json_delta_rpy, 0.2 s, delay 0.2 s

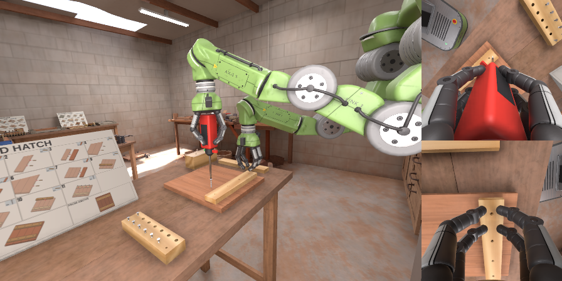R 518 -68 70, 0 0 -100, -97 24 0, 15, tips 18 -15 146, 18 15 147, -18 16 146, -18 -15 146. L 576 172 235, 0 -1 -100, 85 52 -1, 19, tips 19 17 145, 18 -17 145, -18 -17 145, -18 18 145. Base. Camera 288 699 364, 46 -86 -21, -89 -46 -6

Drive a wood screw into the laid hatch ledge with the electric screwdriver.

{"left": {"position": {"x": 0.6, "y": -1.1, "z": -8.5}, "grip": 0.03}}
